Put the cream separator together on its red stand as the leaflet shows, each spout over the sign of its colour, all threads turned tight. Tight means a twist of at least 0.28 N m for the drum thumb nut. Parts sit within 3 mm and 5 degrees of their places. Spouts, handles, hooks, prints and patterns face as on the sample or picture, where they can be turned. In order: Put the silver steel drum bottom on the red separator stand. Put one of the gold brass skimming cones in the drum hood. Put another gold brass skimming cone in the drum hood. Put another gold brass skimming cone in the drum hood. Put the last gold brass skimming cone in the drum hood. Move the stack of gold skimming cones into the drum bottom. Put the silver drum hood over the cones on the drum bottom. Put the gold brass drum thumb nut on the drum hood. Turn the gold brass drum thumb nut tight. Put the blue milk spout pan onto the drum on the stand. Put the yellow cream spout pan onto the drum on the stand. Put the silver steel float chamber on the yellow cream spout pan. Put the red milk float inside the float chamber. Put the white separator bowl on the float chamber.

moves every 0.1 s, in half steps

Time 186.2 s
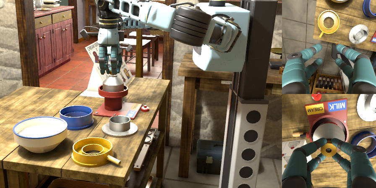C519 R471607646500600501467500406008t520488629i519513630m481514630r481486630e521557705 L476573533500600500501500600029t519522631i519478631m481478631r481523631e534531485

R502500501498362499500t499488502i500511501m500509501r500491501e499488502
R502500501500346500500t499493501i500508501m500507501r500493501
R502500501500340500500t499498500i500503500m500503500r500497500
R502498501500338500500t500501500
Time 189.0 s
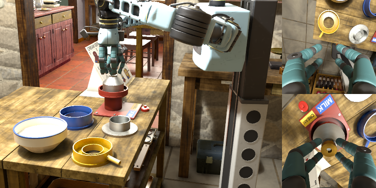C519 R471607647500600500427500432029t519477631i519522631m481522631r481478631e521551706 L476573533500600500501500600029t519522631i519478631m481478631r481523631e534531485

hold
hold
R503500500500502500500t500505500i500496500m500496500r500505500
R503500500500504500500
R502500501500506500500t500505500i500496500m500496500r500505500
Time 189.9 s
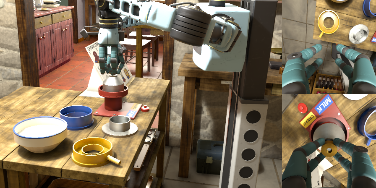C519 R472607647500600500421500439016t519484632i519516631m481517631r481485631e521551706 L476573533500600500501500600029t519522631i519478631m481478631r481523631e534531485

R502500501500610500500t500507497i500492497m500492497r500508496
R503500500500638500500t500513495i500485494m500484494r500516493
R503500500500652500500t500515493i500479491m500479490r500521490
R502498501499658502500t499513494i500480491m500480491r500521490
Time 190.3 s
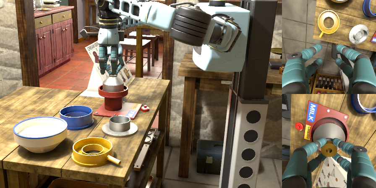C519 R472608647500600500400500500010t519488630i519514630m481513630r481488630e521552705 L476573533500600500501500600029t519522631i519478631m481478631r481523631e534531485

R502498501499658502500t499513495i500480491r500521490
R502498501499660502500m500481491
R502498501500660500500e500500500
R502498501500660500500
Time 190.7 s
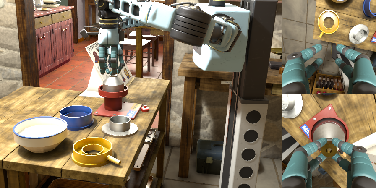C519 R472608647500600500436500577009t520489630i519513630m481513630r481488630e521553706 L476573533500600500501500600029t519522631i519478631m481478631r481523631e534531485

R502498501500658500500
R502498501502658501500
R502498501502658501500
R502498501500660500500
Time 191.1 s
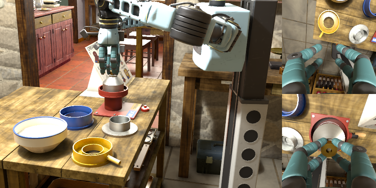C519 R472608646500600500518500598009t520489630i519513630m481513630r481488630e521553705 L476573533500600500501500600029t519522631i519478631m481478631r481523631e534531485

R502498501500660500500
R502498501500660500500e498498499
R502498501500660500500
R502498501500658500500
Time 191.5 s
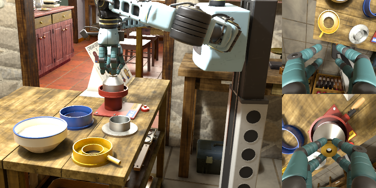C519 R471608646500600500587500549008t520489630i519514630m481513630r481488630e521554705 L476574533500600500501500600029t519522631i519478631m481478631r481523631e534531485

R502498501500658500500
R502498501500658500500
R502498501500660500500
R503498502500660500500
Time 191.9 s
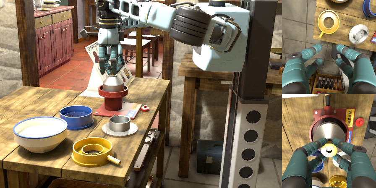C519 R471608647500600500594500465008t520489630i519514630m481513630r481488630e521555705 L476573533500600500501500600029t519522631i519478631m481478631r481523631e534531485

R503498502500660500500
R503498500500660500500
R503498500500660500500
R503498500500658500500
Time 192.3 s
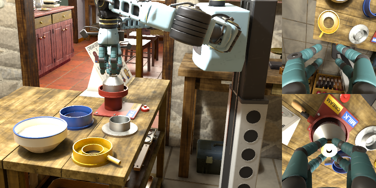C519 R471608647500600500532500405008t520489630i519514630m481513630r481488630e521556705 L476573533500600500501500600029t519522631i519478631m481478631r481523631e534531485

R503498500500650500500e500500500
R503498500500610500500
R503498500500564500500
hold
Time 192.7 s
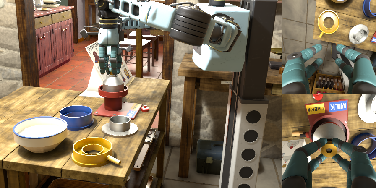C519 R471608647500600500466500406008t520489630i519514630m481513630r481488630e521556705 L476573533500600500501500600029t519522631i519478631m481478631r481523631e534531485

Rt499508497i500486495m500487495r500515494
hold
Ri500486494
R503498500500498500500t499507497i500488495m500488495r500513494
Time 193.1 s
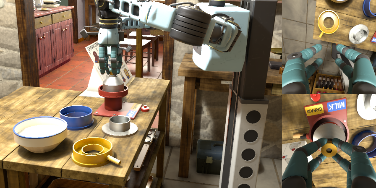C519 R471608647500600500463500407009t520489630i519514631m481513630r481488631e521556705 L476573533500600500501500600029t519522631i519478631m481478631r481523631e534531485

R503498500500496500500t499500499i500496498m500496498r500504498
R503498500500468500500t499492500i500505500m500506500r500494500
R503498500500422500500t499490501i500508501m500509501r500490501
R502498501500378500500t499490501i500509501m500510501r500490500
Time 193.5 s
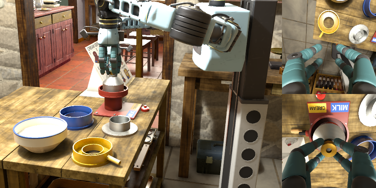C519 R472608646500600500486500401022t519480631i519519631m481519631r481481631e521556705 L476573533500600500501500600029t519522631i519478631m481478631r481523631e534531485

R502498501500352500500r500492500
R502500501500342500500t500498500i500503500m500503500r500497500
R502500501500338500500r500501500
R502500501500338500500t500501500i500499500m500499500r500501500
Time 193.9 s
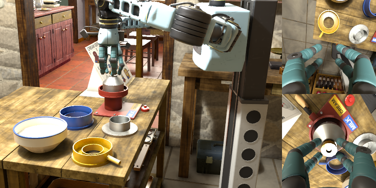C519 R471608646500600500566500425030t519477631i519523631m481523631r481477631e521556705 L476573533500600500501500600029t519522631i519478631m481478631r481523631e534531485

R503500502500338500500
R503498502500338500500
R503498500500338500500
R503498500500338500500
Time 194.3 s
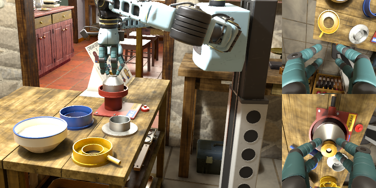C519 R472608647500600500600500504029t519477631i519522631m481522631r481477631e521555705 L476573533500600500501500600029t519522631i519478631m481478631r481523631e534531485

R503500500500338500500e499486502
R502500501500338500500
R502498501500336500500
R502498501500336500500
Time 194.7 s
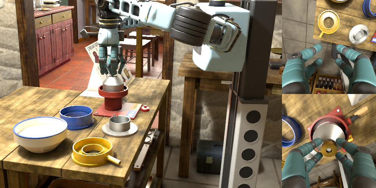C519 R471608647500600500559500581029t519477631i519522631m481522631r481477631e521553705 L476573533500600500501500600029t519522631i519478631m481478631r481523631e534531485

R502498501500338500500
R502500501500338500500
R502500501500338500500
R502498501500338500500
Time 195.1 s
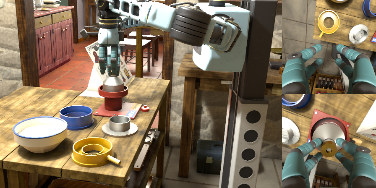C519 R471608647500600501474499597029t519477631i519522631m481522631r481477631e521553705 L476573533500600500501500600029t519522631i519478631m481478631r481523631e534531485

R503498500498338499500
R503498500498338499500
R503500500500338500500
R502500501500338500500
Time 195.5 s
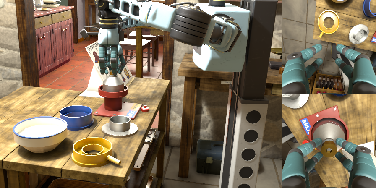C519 R472608646500600500409500540029t519477631i519522631m481522631r481477631e521553705 L476573533500600500501500600029t519522631i519478631m481478631r481523631e534531485

R502500501500336500500e497490498
R502498501500336500500
R502498501500336500500
R502498501500364500500
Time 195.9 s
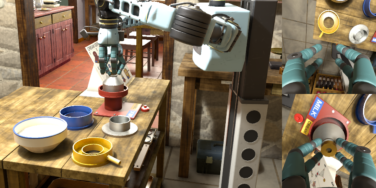C519 R471608647500600500411500454029t519477631i519522631m481522631r481477631e521551706 L476573533500600500501500600029t519522631i519478631m481478631r481523631e534531485

R502500501500412500500
hold
hold
hold
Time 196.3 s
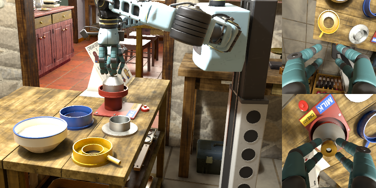C519 R471608647500600500427500431029t519477631i519522631m481522631r481477631e521551706 L476573533500600500501500600029t519522631i519478631m481478631r481523631e534531485

hold
R503498500500502500500t500505500i500495500m500495500r500505500
R503498500500506500500
R503498500500508500500t500505500i500494500m500495500r500505500
R502498501500510500500t500505500i500494500m500495500r500505500
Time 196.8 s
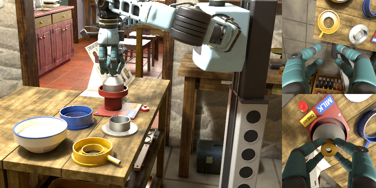C519 R471608646500600500426500433020t519482631i519518631m481518631r481481631e521551706 L476573533500600500501500600029t519522631i519478631m481478631r481523631e534531485

R502500501500518500500t500505500i500495500m500495500r500505500
R502500501500532500500t500500499i500499500m500498500r500505500
R502500501500570500500t500505498i500492497m500493497r500508497
R502500501500610500500t500510496i500484493m500485494r500515494
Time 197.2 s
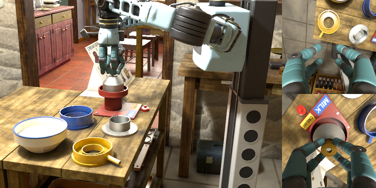C519 R471608647500600500416500446015t519484631i519515631m481516631r481485631e521551705 L476573533500600500501500600029t519522631i519478631m481478631r481523631e534531485

R502500501500638500500t500511496i500484493m500485493r500515493
R502498501500652500500t500510496i500482492m500485493r500516493
R503498500500658500500t499511495i500481491m500483492r500518491
R503498500500660500500t499512495i500479490m500482491r500520490e500500500
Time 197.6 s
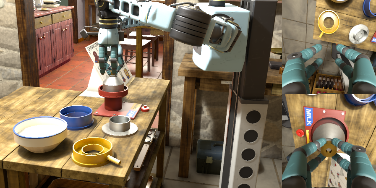C519 R471608647500600500402500522010t519487630i519513630m481513630r481486630e521553705 L476573533500600500501500600029t519522631i519478631m481478631r481523631e534531485

R503498500500660503500
R503498500500658503500
R503498500502658501500m500482492
R503498500500658500500
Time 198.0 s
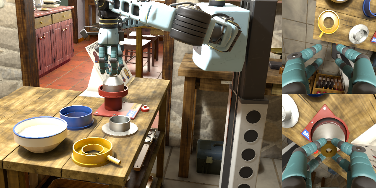C519 R471608647500600500454500589009t519488630i519513630m481513630r481487630e521553705 L476573533500600500501500600029t519522631i519478631m481478631r481523631e534531485

R502498501500660500500
R502498501499660502500
R502498501500660500500e498498499
R503498500500660500500
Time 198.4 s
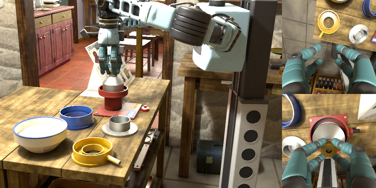C519 R471608647500600500539500592009t519488630i519513630m481513630r481487630e521554705 L476573533500600500501500600029t519522631i519478631m481478631r481523631e534531485

R502498501500660500500
R502498501500660500500
R502498501502658501500
R502498501500658500500
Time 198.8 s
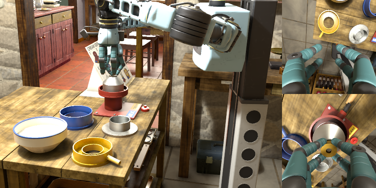C519 R472608647500600500596500529009t519488630i519513630m481513630r481487630e521554705 L476573533500600500501500600029t519522631i519478631m481478631r481523631e534531485

R502498501500658500500
R502498501500660500500
R502498501500660500500
R502498501500660500500
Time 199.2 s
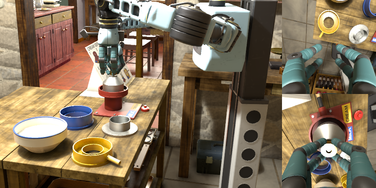C519 R472608647500600500583500445009t519488630i519513630m481513630r481487630e521556705 L476573533500600500501500600029t519522631i519478631m481478631r481523631e534531485

R502498501500660500500
R502498501500660500500e496502495
R502498501502660501500
R502498501502652501500
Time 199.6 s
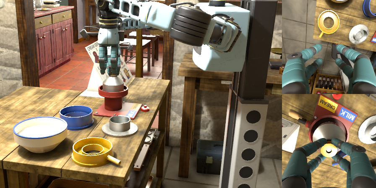C519 R471608646500600500510500401009t519488630i519513630m481513630r481487630e521557705 L476573533500600500501500600029t519522631i519478631m481478631r481523631e534531485

R502498501500610500500
hold
R502498501500526500500
Rt499508497i501483492m501485494r501516493
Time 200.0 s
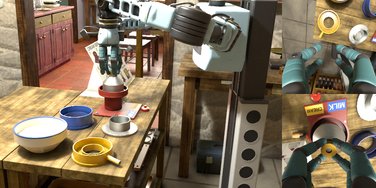C519 R471608646500600500464500407009t519488630i519513630m481512630r481487630e521557705 L476573533500600500501500600029t519522631i519478631m481478631r481523631e534531485

Rt499506498i501485493m501487495r501514494
Ri501486493m501488495r501513494
Ri501486494m501488495r501513494
R503498502499498502500t500503499i500493497m500494498r500507497
R503498502499496502500t500501500i500499500m500499500r500501500
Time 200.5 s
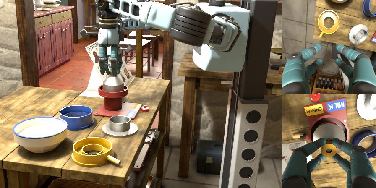C519 R471608646500600500463500407010t519487630i519514631m481513630r481486630e521557705 L476573533500600500501500600029t519522631i519478631m481478631r481523631e534531485

R503498502500468500500t500498500i500502500m500502500r500498500
R502498501500422500500t500496500i500503500m500504500r500496500
R502498501500378500500t499492500i500507500m500507500r500493500
R503498500500352500500t499491500i500507499m500508500r500492500
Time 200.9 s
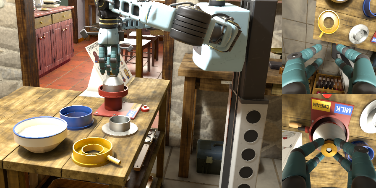C519 R471608647500600500505500400022t519481630i519519631m481518631r481481631e521557705 L476573533500600500501500600029t519522631i519478631m481478631r481523631e534531485

R503500500500342500500i500506499m500507500r500495500
R503500500500338500500t500498500i500503500m500503500r500498500
R502500501500338500500t500500501i500501501
R502498501500336500500e497486500
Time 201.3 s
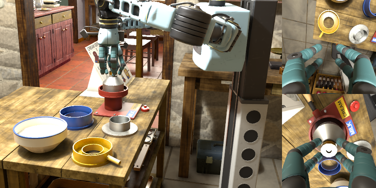C519 R471608647500600500580500440030t519477631i519523631m481523631r481477631e521556705 L476573533500600500501500600029t519522631i519478631m481478631r481523631e534531485

R502498501500336500500
R502498501502336501500
R503498500500338500500
R503498500500338500500
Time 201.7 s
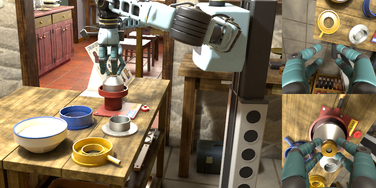C519 R471608647500600500597500526030t519477631i519523631m481523631r481477631e521554705 L476573533500600500501500600029t519522631i519478631m481478631r481523631e534531485

R503498500500338500500
R502500501500338500500
R502500501500338500500
R502500501500338500500
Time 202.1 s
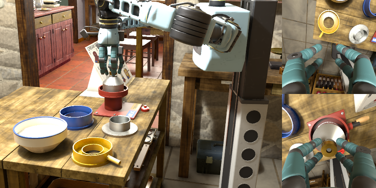C519 R471608646500600500540500592030t519477631i519523631m481523631r481477631e521554705 L476573533500600500501500600029t519522631i519478631m481478631r481523631e534531485

R502498501500336500500
R502498501500336500500e498492499
R503498502500338500500
R503500502500338500500
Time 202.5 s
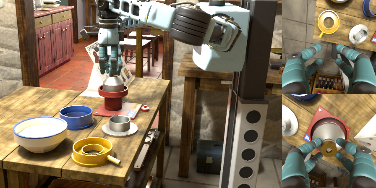C519 R471608647500600501453499588030t519477631i519523631m481523631r481477631e521553705 L476573533500600500501500600029t519522631i519478631m481478631r481523631e534531485

R503500500498338499500
R503500500498338499500
R503498500500338500500
R502498501500336500500
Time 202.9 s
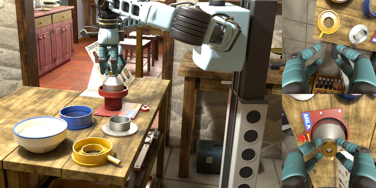C519 R472608646500600500402500519030t519477631i519523631m481523631r481477631e521552705 L476573533500600500501500600029t519522631i519478631m481478631r481523631e534531485

R502498501500336500500
R502500501500336500500e497492498
R502500501500364500500
R502498501500412500500
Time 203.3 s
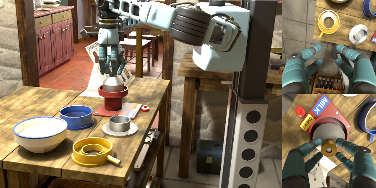C519 R471608647500600500420500440030t519477631i519523631m481523631r481477631e521552706 L476573533500600500501500600029t519522631i519478631m481478631r481523631e534531485

hold
hold
hold
hold
R503500500500502500500t500505500i500494500m500496501r500504501
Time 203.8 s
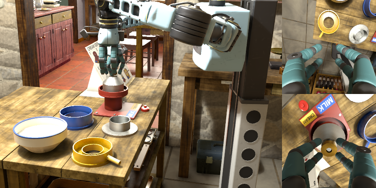C519 R471608647500600500428500431030t519477631i519523631m481523631r481477631e521551706 L476573533500600500501500600029t519522631i519478631m481478631r481523631e534531485

R503500500500504500500
R503500500500508500500t500505500i500494500m500496500r500504500
R502500501500510500500t500505500i500494500m500494500r500506500
R502500501500518500500t500505500i500494500m500494500r500506500
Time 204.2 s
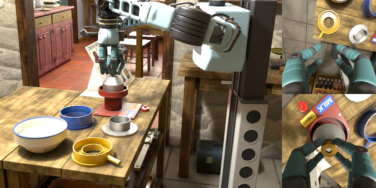C519 R472608646500600500425500433018t519483631i519517631m481518631r481482631e521551705 L476573533500600500501500600029t519522631i519478631m481478631r481523631e534531485

R502498501500532500500t500505500i500499500
R502498501500570500500t500501499i500497499m500498499r500502499
R502500501500610500500t500506497i500489495m500490496r500510496
R502500501500640500500t500512495i500480491m500482492r500517492
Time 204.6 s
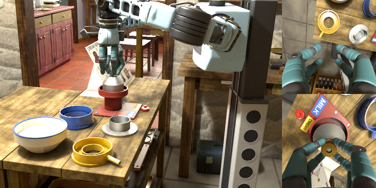C519 R471608647500600500408500460013t519485631i519515631m481515631r481485631e521552705 L476573533500600500501500600029t519522631i519478631m481478631r481523631e534531485

R502500501500652500500t500515493i500476488m500478489r500522489
R502498501499658502500i500478489m500479490r500521490
R502498501500658503500t499513494e498498499
R502498501500660503500
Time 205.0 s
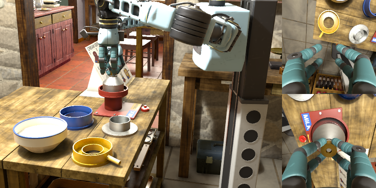C519 R471609647500600500409500542009t519488630i519513631m481513630r481486630e521553705 L476573533500600500501500600029t519522631i519478631m481478631r481523631e534531485

R503498500500660500500
R503498500500660500500
R502498501500658500500
R502498501500658500500
